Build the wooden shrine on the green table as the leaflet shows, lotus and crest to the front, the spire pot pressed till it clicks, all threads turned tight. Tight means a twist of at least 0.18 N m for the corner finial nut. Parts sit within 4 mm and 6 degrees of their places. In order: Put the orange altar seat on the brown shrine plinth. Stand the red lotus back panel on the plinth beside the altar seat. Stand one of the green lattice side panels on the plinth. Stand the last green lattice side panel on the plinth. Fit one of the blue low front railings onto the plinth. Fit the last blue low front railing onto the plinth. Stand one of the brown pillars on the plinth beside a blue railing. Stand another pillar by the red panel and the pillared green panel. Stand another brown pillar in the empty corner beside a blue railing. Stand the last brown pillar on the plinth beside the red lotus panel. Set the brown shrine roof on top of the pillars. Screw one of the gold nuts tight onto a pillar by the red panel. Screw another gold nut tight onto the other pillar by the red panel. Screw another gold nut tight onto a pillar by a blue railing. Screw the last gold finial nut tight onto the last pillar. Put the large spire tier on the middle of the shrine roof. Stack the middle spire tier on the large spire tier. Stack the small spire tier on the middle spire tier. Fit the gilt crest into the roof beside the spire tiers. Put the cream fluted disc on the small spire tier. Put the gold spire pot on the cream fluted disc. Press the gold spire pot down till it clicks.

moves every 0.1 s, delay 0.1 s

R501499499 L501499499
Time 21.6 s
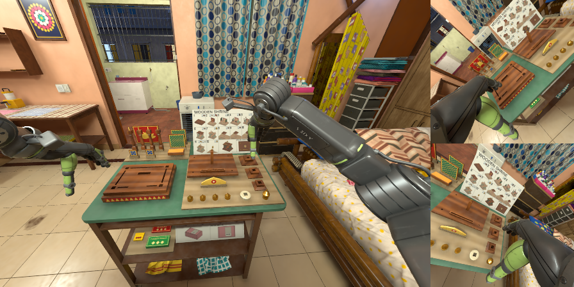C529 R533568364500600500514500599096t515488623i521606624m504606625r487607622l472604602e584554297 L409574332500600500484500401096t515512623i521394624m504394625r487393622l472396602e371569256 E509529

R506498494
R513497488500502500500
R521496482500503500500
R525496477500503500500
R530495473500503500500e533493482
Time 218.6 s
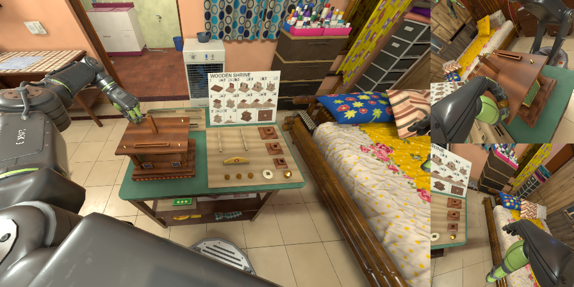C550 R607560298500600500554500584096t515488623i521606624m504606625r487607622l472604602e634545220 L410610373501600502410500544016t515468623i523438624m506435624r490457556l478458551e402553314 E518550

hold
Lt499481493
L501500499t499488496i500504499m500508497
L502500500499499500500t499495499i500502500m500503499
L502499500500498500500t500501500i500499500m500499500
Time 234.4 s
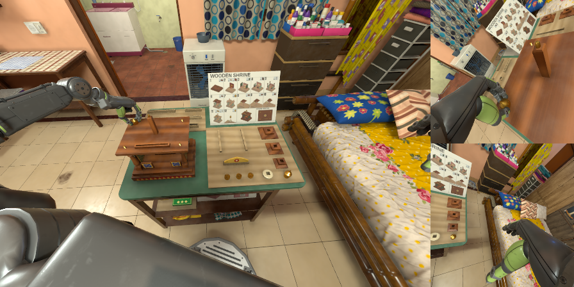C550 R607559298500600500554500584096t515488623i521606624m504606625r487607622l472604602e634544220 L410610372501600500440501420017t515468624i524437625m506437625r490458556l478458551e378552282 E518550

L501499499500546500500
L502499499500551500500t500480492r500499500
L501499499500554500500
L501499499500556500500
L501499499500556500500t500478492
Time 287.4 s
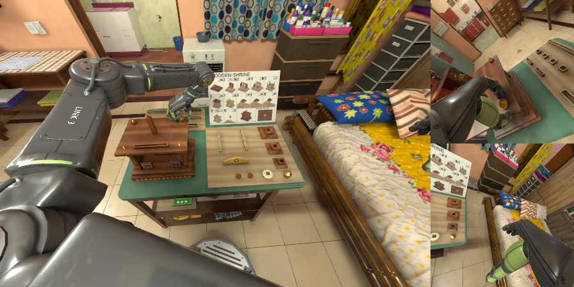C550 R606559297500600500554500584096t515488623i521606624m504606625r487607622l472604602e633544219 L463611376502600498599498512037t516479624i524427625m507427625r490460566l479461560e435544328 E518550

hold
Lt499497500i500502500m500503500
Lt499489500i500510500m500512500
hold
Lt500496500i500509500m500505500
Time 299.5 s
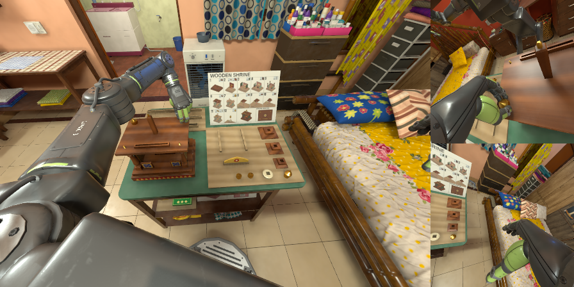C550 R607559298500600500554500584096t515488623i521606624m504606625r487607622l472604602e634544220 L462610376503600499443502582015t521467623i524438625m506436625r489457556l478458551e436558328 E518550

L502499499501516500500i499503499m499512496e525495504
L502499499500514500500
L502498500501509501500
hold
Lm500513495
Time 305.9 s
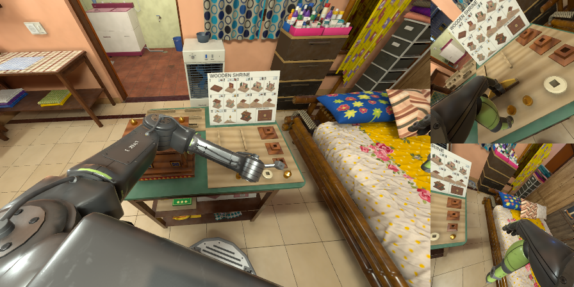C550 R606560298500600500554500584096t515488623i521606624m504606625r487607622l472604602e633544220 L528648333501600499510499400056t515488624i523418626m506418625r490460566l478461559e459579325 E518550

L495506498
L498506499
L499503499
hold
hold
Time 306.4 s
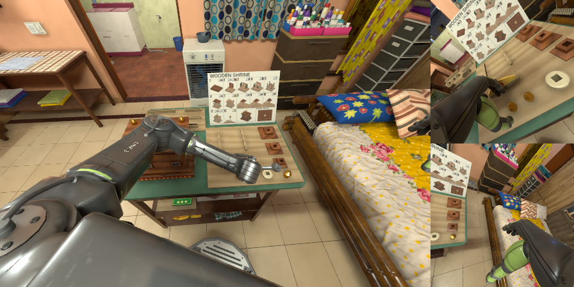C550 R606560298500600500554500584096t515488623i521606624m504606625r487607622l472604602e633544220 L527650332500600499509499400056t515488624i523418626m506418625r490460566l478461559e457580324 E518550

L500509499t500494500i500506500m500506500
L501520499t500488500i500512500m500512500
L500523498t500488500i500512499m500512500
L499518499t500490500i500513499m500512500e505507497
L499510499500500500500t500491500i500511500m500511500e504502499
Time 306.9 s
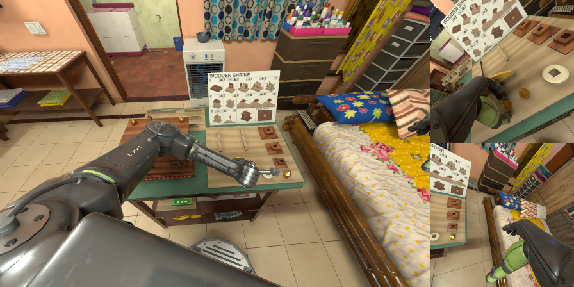C550 R606560298500600500554500584096t515488623i521606624m504606625r487607622l472604602e633544220 L527658332500600498509499400033t515477624i523430625m506429625r490460566l478461559e458584323 E518550

Lt500491500i500504500m500505500e502501499
Lt500498500i500499500m500505500
Lt501496499i500504499m500504499
L499497500500499500500t502482494i499512497m500512495r500500498l501500498
L499488500500496500500t504468487i497518494m499517492r500500497
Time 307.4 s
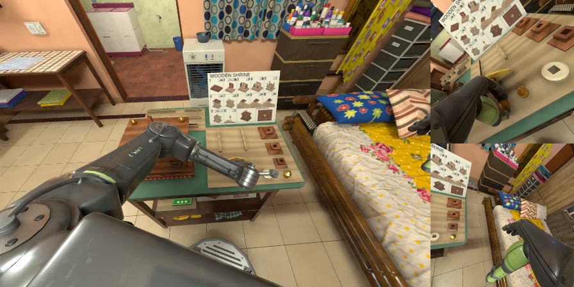C550 R606559298500600500554500584096t515488623i521606624m504606625r487607622l472604602e633544220 L527659332500600499509499400020t515472624i524437625m506437626r490460566l478461559e459585322 E518550

L499477500500492500500t503469486m499516492l501500497
L499467500500488500500t502473490i498513496m499515494r500500497
L499460500500485500500t502473489i499514495m500516493r500500497l501500498e509485505
L499455500500484500500t502471488i498515495m500517492l500500498
L499454501500483500500t502470487r500500497l500500498e511477506
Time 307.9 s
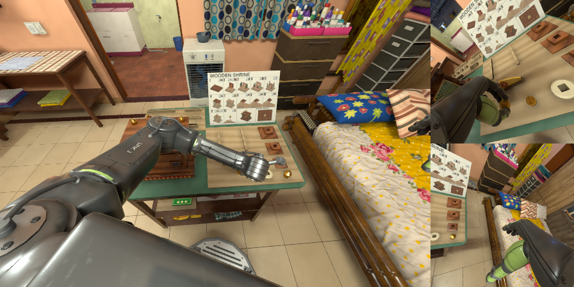C550 R606559298500600500554500584096t515488623i521606624m504606625r487607622l472604602e633544220 L527644332500600498529498404015t516469624i524440625m506438625r490460561l479461556e461580324 E518550

L497453501500482500500t502473489i497513495m500516492l500500498e515466507
L494453501500482501500t501476491i498511496m500513494r500499497l500499498e514455508
L485454501500482501500t501479493i499510497m499512495l500499498e505449508
L476457501500482501500t501481494i499508497m499511495l500499498e494450507
L464463502500483501500t501483495i499507498m499510496r500499499e483451505
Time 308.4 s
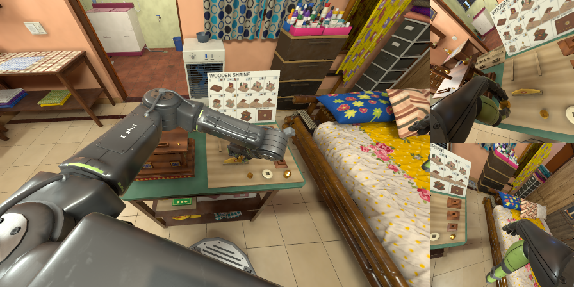C550 R606559298500600500554500584096t515488623i521606624m504606625r487607622l472604602e633544220 L523620332500600498558499418016t515470624i524440625m506438626r490459558l478460552e466561327 E518550

L455472503500485501500t500485496i499506498m500509496l500499499e473453503
L448480504500488500500t500486496i499505498r499499499e465454500
L443488503499490501500t501485495r499499499e461458496
L443488502499491501500e460458492
L443489502499491500500t501482494i498507498m499511495r500499499e457467489
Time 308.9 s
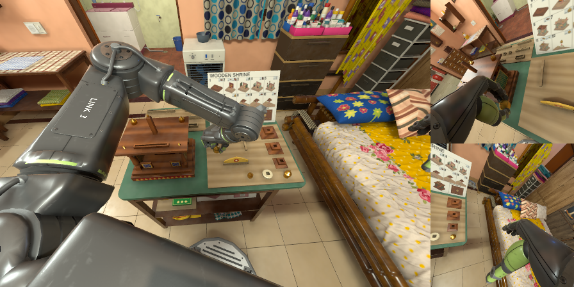C550 R606559298500600500554500584096t515488623i521606624m504606625r487607622l472604602e633544220 L499608333500600499575499434017t515470624i524440625m507437626r490458556l478458551e451537328 E518550

L443490502500491500500t502477492i498509497m499513494e451482489
L443490501500491501500t502475491i498511496m499514493e449493488
L443490502500491501500t502474491i498512496m499515494e448496484
L443490502499491501500
L445490502500491501500
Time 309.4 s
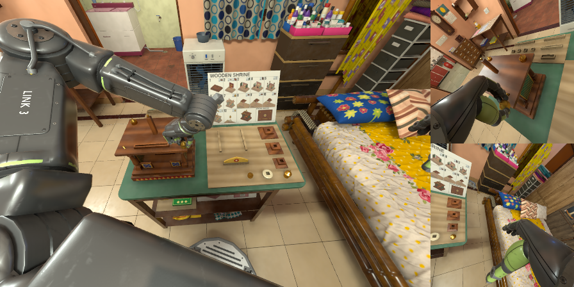C550 R606559298500600500554500584096t515488623i521606624m504606625r487607622l472604602e633544220 L470603335500600499585499447016t515470624i524441625m506438626r490457556l478458551e424527321 E518550

L445490502500491500500t502477492i498510497m500514494
L445490501500492500500t502481494i498508497m500512495
L445490501500492501500t501484495i499507498m500510496
L445490501500491501500t501487496i499505498m500509496
L446490502500491501500t501488497m500508497
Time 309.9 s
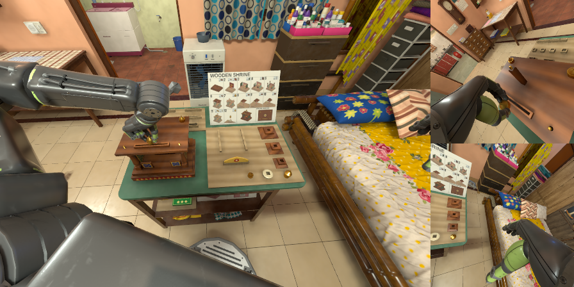C550 R607559298500600500554500584096t515488623i521606624m504606625r487607622l472604602e634544220 L441598336500600498592499461016t515470624i524441625m506438626r490457556l478458551e396532305 E518550

L450491502500492501500t501489497i499504499
L455492501500492501500t501487496m500509496
L462494501501489501500t501485496i499505498e485514478
L470498501501486501500i499506498e493502487
L481503500501483501500t501485496m499510496e500494498
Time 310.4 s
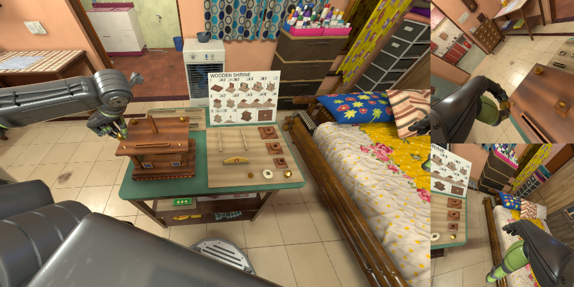C550 R607559298500600500554500584096t515488623i521606624m504606625r487607622l472604602e634544220 L417595337501600498597499478017t515471624i524440625m507438626r490457556l478458551e381544288 E518550

L492507499500482501500t501483495i499506498
L497509499500481501500
L499510500501481501500
L500510499501481501500
L500509498500481500500
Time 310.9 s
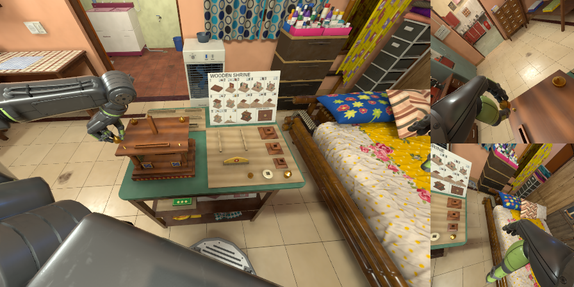C550 R607559298500600500554500584096t515488623i521606624m504606625r487607622l472604602e634544220 L413600337499600499599501512016t515471624i524441625m506438626r490457556l478458551e383541290 E518550

L500507498500484500500
L500505499500488500500
L500503499500493500500
L500501499501496500500
hold
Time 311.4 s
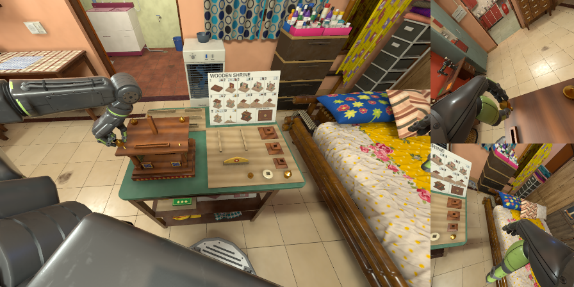C550 R607559298500600500554500584096t515488623i521606624m504606625r487607622l472604602e634544220 L413604337499600498594501534016t515471624i524441625m506438626r490457556l478458551e386539295 E518550

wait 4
L501499499
hold
hold
hold
L501502500500501498500
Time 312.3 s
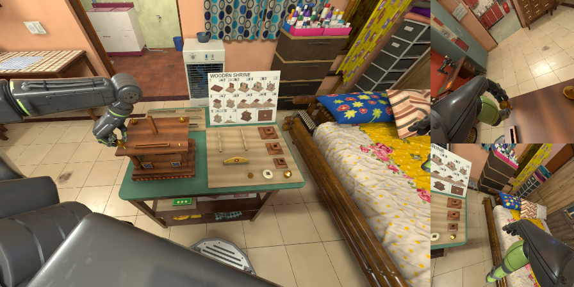C550 R607559298500600500554500584096t515488623i521606624m504606625r487607622l472604602e634544220 L413604337500600499594501535016t515471624i524441625m506438626r490457556l478458551e386539295 E518550

L502506501500501497500
L502508500
L501508499e499508501
L500508499
L500507499
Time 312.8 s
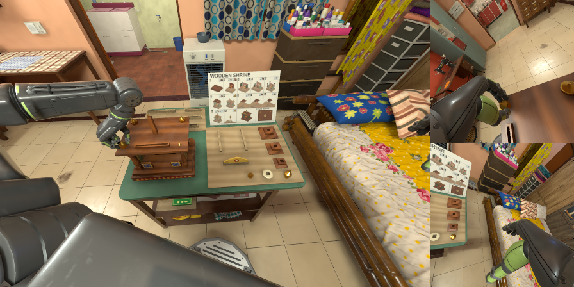C550 R607559298500600500554500584096t515488623i521606624m504606625r487607622l472604602e634544220 L414608337502600499594499534016t515471624i524441625m506438626r490457556l478458551e386541295 E518550

L500506499t501482495i498506498m500511496
Lt501481494i498507498m500511495
hold
hold
L499497498t501480494
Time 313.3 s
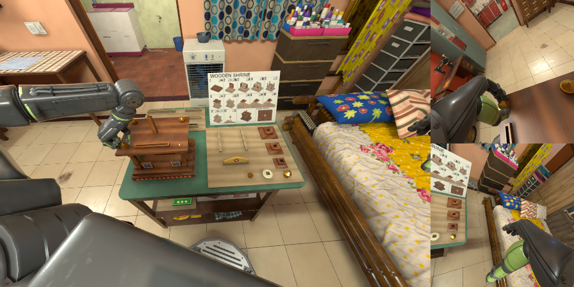C550 R607559298500600500554500584096t515488623i521606624m504606625r487607622l472604602e634544220 L414609338502600499594499534016t515471624i523442625m506439625r490457556l478458551e386542296 E518550

L500492498
L500489499
L500488499t501482494
L500491499
Lt501484495i499506498m500510496
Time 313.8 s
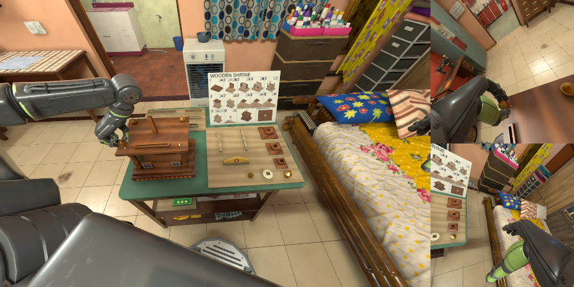C550 R607559298500600500554500584096t515488623i521606624m504606625r487607622l472604602e634544220 L414605337502600499594498534016t515471624i523441625m506438625r490457556l478458551e386542295 E518550

L500498499i499505498
Lt501485495
hold
hold
L499503499t501481494i499507498m499512495
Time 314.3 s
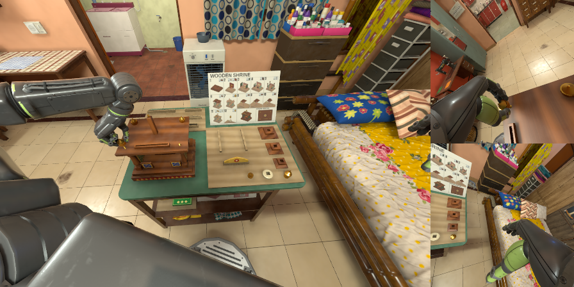C550 R607559298500600500554500584096t515488623i521606624m504606625r487607622l472604602e634544220 L414604337502600499594498534016t515471624i524441625m507438626r490457556l478458551e385541295 E518550

L498508499t501479493i499508497
L498509499m499513494
L499508500501500500500
L500508499
L500507499
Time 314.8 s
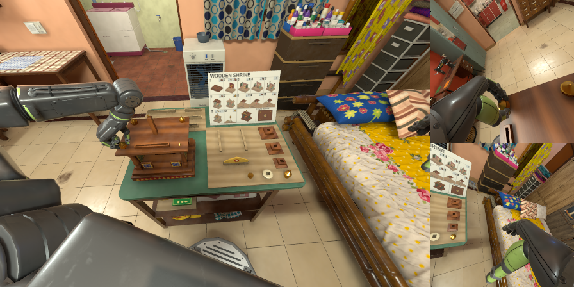C550 R607559298500600500554500584096t515488623i521606624m504606625r487607622l472604602e634544220 L413609337502600499594499534016t515470624i524442625m506438625r490457556l478458551e386542295 E518550

L500504499
hold
hold
L501501499500523500500
L502501499500546500500e482520476
L502501499500556499500t502478493
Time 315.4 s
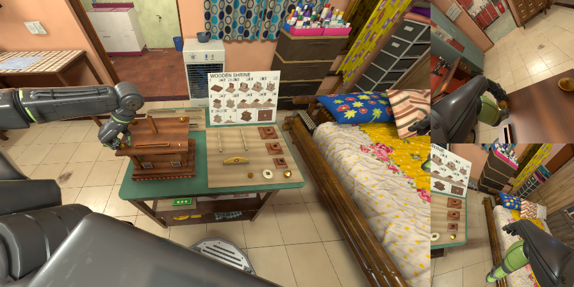C550 R607559298500600500554500584096t515488623i521606624m504606625r487607622l472604602e634544220 L413610338502600499597499522015t515470624i524442625m506438625r490457556l478458551e384544294 E518550

L502501498500557499500
L502501498501558500500
L502501498501557500500
L502501498501556500500t500479493i498508497
L502502497501555500500e492512441
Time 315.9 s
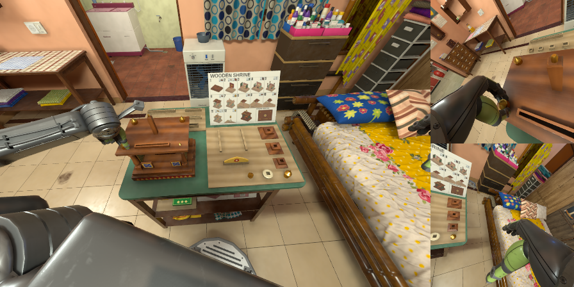C550 R607559298500600500554500584096t515488623i521606624m504606625r487607622l472604602e634544220 L414610338502600498570497428015t516470624i524441625m506438625r490457556l478458551e374558269 E518550

L501502497501551500500
L501502497500547500500
L500502497500544500500
L500502497500543499500e500499488
L500502498501543499500
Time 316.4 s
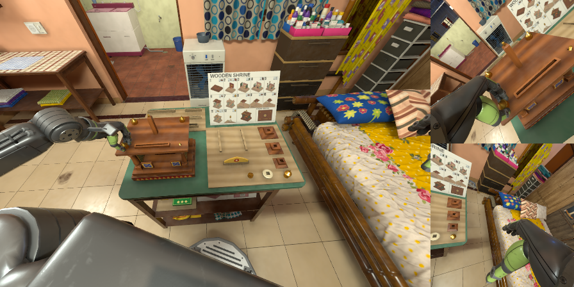C550 R607559298500600500554500584096t515488623i521606624m504606625r487607622l472604602e634544220 L414610337501600499486499401015t516470624i524441625m506438625r490457556l478458551e371560249 E518550

L500502498501543499500e500501507
L499501498500543499500
L499501498500545500500
L499502498500549500500e502497533
L499502498500554500500
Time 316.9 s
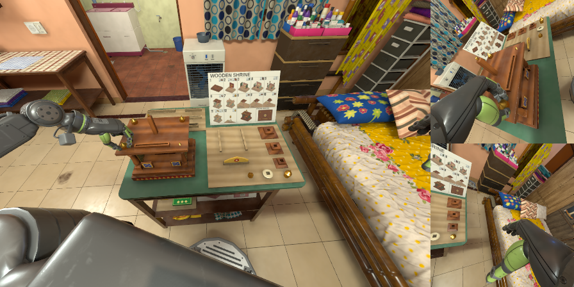C550 R607559298500600500554500584096t515488623i521606624m504606625r487607622l472604602e634544220 L414609337501600500420501439015t516470624i524441625m506438625r490457556l478458551e371559254 E518550

L499501499499556499500
L499501499499557500500
L499501499500557500500
L499501499500558500500
L499501500499557500500
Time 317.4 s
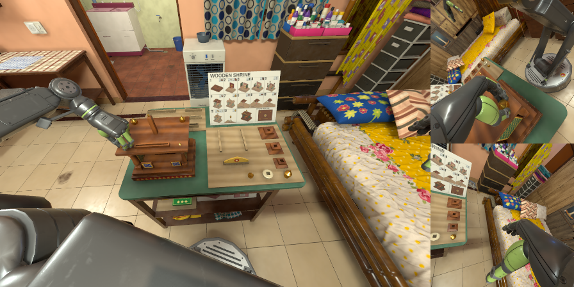C550 R607559298500600500554500584096t515488623i521606624m504606625r487607622l472604602e634544220 L414609337502600501406501535015t516470624i524441625m506438625r490457556l478458551e376553278 E518550

L499501500499557501500e522487539
L500501500500557501500t499479493
L500500500500558500500
L500501500499558500500e515493520
L500501501499554501500
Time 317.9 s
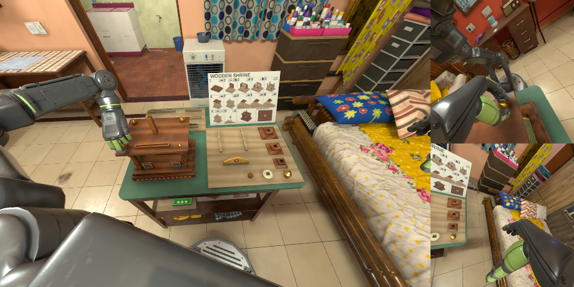C550 R607560298500600500554500584096t515488623i521606624m504606625r487607622l472604602e634544220 L413610337502600501473500596015t516470624i524441625m506438625r490457556l478458551e385548296 E518550

L500500500500534501500
L500500499500513500500
hold
hold
L500501499500499500500t499484495i499506498m500509496
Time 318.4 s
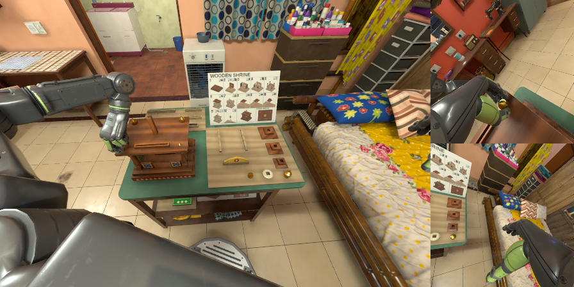C550 R607559298500600500554500584096t515488623i521606624m504606625r487607622l472604602e634544220 L413610337502600500534499594015t516470624i524441625m506438625r490457556l478458551e388546299 E518550

L500501499500498500500t500494499i499502500m500503499
L500500499500498500500t500501500i500499500m500499500
L500500499500494500500t500503500i500497500m500497500
L500499499500475500500t500505500i500495500m500495500
L501497498500455500500t500510500i500487500m500490500r500500503l501502502
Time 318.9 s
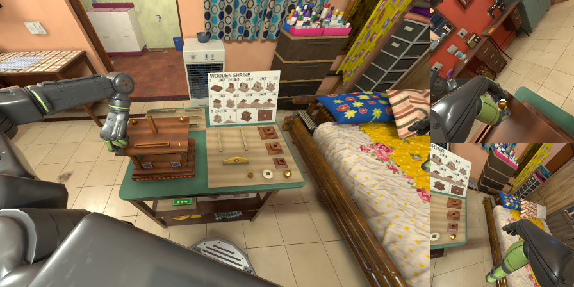C550 R607559298500600500554500584096t515488623i521606624m504606625r487607622l472604602e634544220 L413610337502600500531499595018t516472624i524440625m506437625r490457556l478458551e388547299 E518550

L501496498500445500500t500507500m500492500r500501504l501502506
L500497498500444500500t500503500m500495500r500502507l500501504
L500498499500443500500i500498500m500499500r500501504l500501503
L501498499500443499500r500499503l500500502
L501498498501443499500r500500502
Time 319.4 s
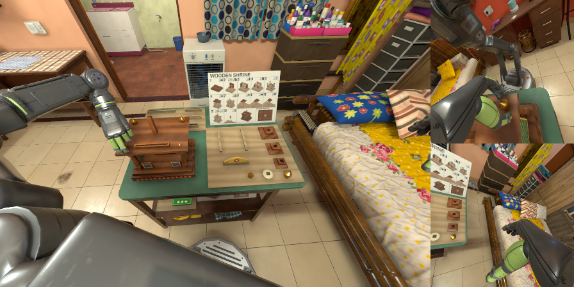C550 R607559298500600500554500584096t515488623i521606624m504606625r487607622l472604602e634544220 L413609337501600500448501585038t515480624i524427625m506427625r490459561l478460556e382550290 E518550

L501497498501443500500r500500502l501500502
L501498498501443500500e484517449
L501498499501443500500r500500502l500500502
L501499499501442500500e491519447
L501498499501444500500r500501501l500500501
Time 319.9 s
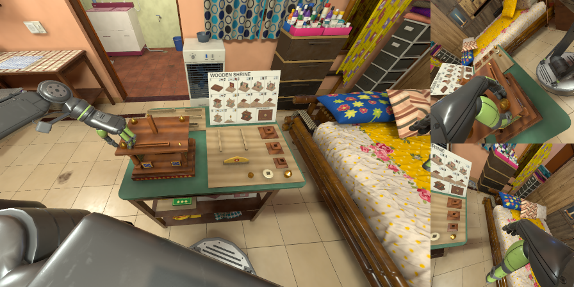C550 R607559298500600500554500584096t515488623i521606624m504606625r487607622l472604602e634544220 L413608338501600500401501486037t516479624i524427625m506427625r490459565l479461558e373556266 E518550

L502498499501449499500e498509461
L502499499501453500500
L501498500501456500500
L501499499501458500500e501500489
L501499500501458500500e501507497
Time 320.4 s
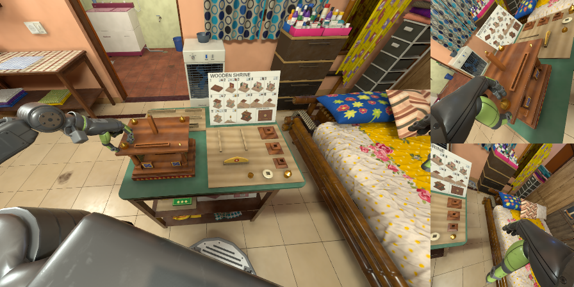C550 R607559298500600500554500584096t515488623i521606624m504606625r487607622l472604602e634544220 L413608337501600499445500417037t516479624i524427625m506427625r490460566l478461559e372560248 E518550

L501499500500457500500
L501499500500455500500
L500499500500453500500
L500499500500450500500
L500500500500446500500
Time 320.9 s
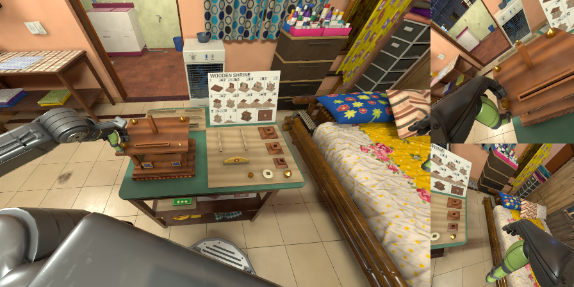C550 R607559298500600500554500584096t515488623i521606624m504606625r487607622l472604602e634544220 L413609337502600499530499405037t516479624i524427625m506427625r490460566l479461559e372559254 E518550

L500500500499444501500
L500500500499443501500
L500499500499443501500
Re500500499 L500500499498443501500e524483549
L500500499498442500500
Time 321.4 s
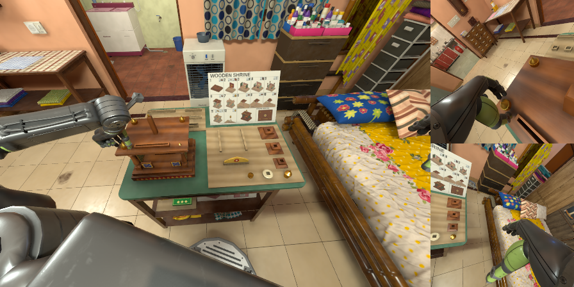C550 R607559298500600500554500584096t515488623i521606624m504606625r487607622l472604602e634544220 L413609337502600500597498475037t516479624i524427625m506427625r490460566l479461559e378552284 E518550

L499499499499448501500
L500501498499468500500e512493516
hold
hold
hold
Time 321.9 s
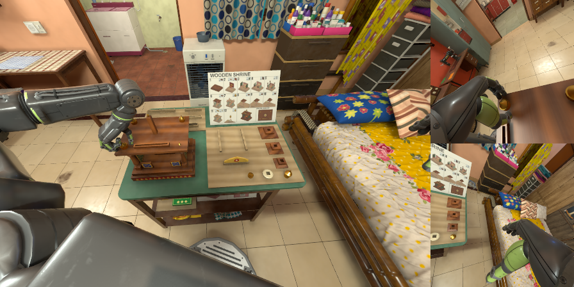C550 R607559298500600500554500584096t515488623i521606624m504606625r487607622l472604602e634544220 L414609337502600500590499544037t516479624i524427625m506427625r490460566l479461559e386546296 E518550

Lt499493500i500506500m500507500
Lt500497500i499501500m500501500
Lt500489498i499505499m500505498r500500499l500500499
Lt500496500i500504500m500505500r500500501l501500500
Li500503500m500504500r500500501
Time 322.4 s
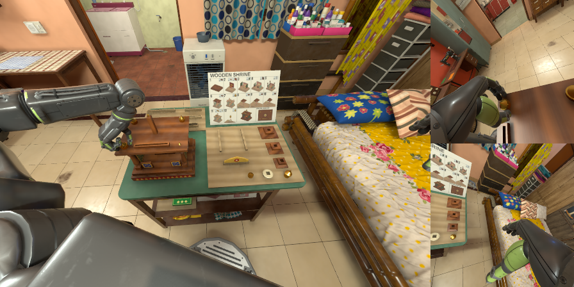C550 R607559298500600500554500584096t515488623i521606624m504606625r487607622l472604602e634544220 L414609337502600499590499544029t515474624i523430625m506430625r490460566l478461559e386546296 E518550

Lt500505501i500502501m500503501r500500501l500500501
Li500504500m500504500
hold
Lt500493499i500502499m500502499r500500499
Lt501482496i499505498m500505497r500500497l501500497
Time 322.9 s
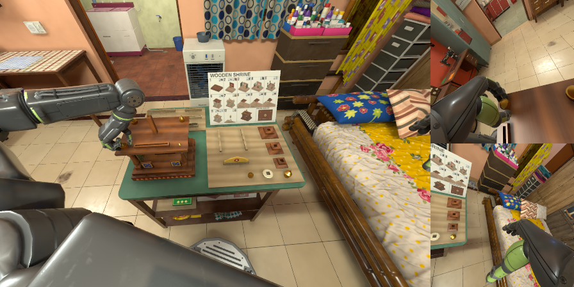C550 R607559298500600500554500584096t515488623i521606624m504606625r487607622l472604602e634544220 L414609337502600499590499544024t515476624i524436625m506436625r490460566l478461560e386546296 E518550

Lt502474492i498509497m499509495
Lt502476492i498510497m499511496r500500497
L500498498500505500500i499511497m499512496r500500497l501500497
L500499498500525500500m500512495r500500497
L500499498500546500500r500500497
